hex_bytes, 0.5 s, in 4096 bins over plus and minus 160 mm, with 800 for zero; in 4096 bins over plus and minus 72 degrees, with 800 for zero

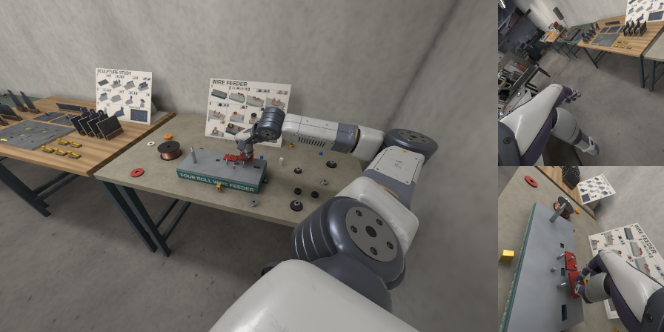R -14 412 567, 4 98 20, -70 -12 71, 0, tips 15 37 124, 16 55 125, 7 45 63, -10 42 56, -22 42 51. L -591 -66 -114, 0 100 0, 81 0 -58, 96, tips 15 12 123, 21 -106 124, 4 -106 125, -13 -107 122, -28 -104 102. Base. Head -55 40. Camera 509, 0 64 77, 100 0 0

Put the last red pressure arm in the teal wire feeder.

7B88247ED8588AE806FFF8008008008008008008008008008048147F2800800800800800800800800800000800800800800800800800800800800800800800800800800800800800800
